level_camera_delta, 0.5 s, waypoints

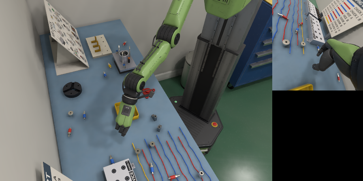R -46 850 515, -17 98 4, -23 0 -97, 21, tips 15 21 124, 15 72 125, 6 43 74, -10 40 66. Base. Camera 927, 0 76 66, 100 -1 0

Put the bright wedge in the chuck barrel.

R500516500500500500499t500500500i500500500m500500500r500500501 B500500500
